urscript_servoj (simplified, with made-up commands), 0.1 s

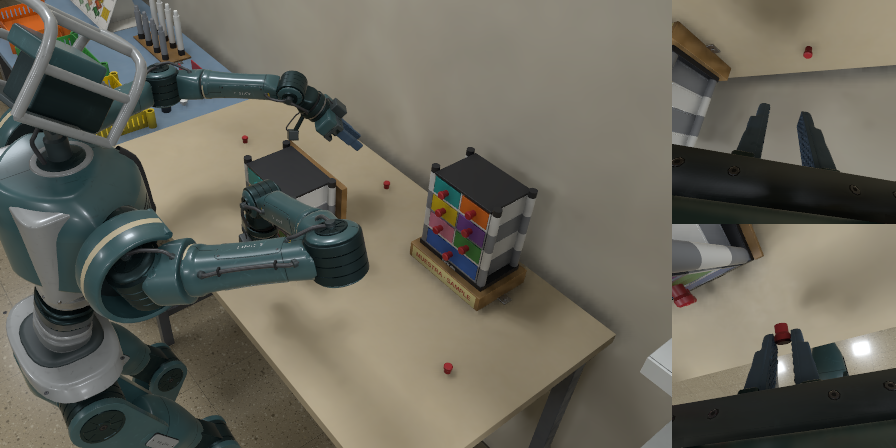R joints 111 44 -118 133 -90 62 -85, 323 -124 98, 3 13 -99, -17 -98 -13, 16. L joints 86 21 -83 67 -109 49 19, 696 40 179, 61 -37 -70, 52 85 0, 31. Torso joints 398. Base. Camera -166 -988 1088, 46 59 -66, 80 -61 2
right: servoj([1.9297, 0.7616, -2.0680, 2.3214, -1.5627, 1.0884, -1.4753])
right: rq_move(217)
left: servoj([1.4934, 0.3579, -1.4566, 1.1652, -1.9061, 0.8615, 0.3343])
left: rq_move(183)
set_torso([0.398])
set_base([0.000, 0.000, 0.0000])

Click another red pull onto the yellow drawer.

right: servoj([1.9747, 0.4616, -2.0348, 2.3668, -1.8431, 1.1374, -1.0763])
right: rq_move(255)
left: servoj([1.4925, 0.3583, -1.4570, 1.1654, -1.9066, 0.8603, 0.3344])
set_base([0.000, 0.000, -0.0001])
